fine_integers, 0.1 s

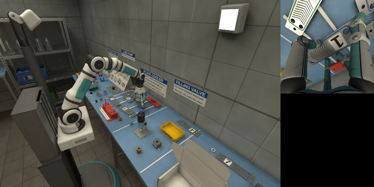R 629 141 94, 0 0 -100, 100 6 0, 51, tips 0 -33 146, 95 -31 143, 19 28 146, -19 28 146, -100 -33 140. Base. Camera 153 -788 786, 39 77 -51, 89 -46 0
62928,14133,9389,21562,22829,24,5053,0,-3256,14564,9544,-3114,14286,1885,2784,14556,-1901,2773,14575,-9996,-3284,13992,0,0,0

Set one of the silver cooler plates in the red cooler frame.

62843,14180,9574,21566,22830,17,3564,0,-2654,14330,10040,-3294,13965,1716,2399,14399,-1698,2283,14403,-10041,-3293,13964,1,-14,1
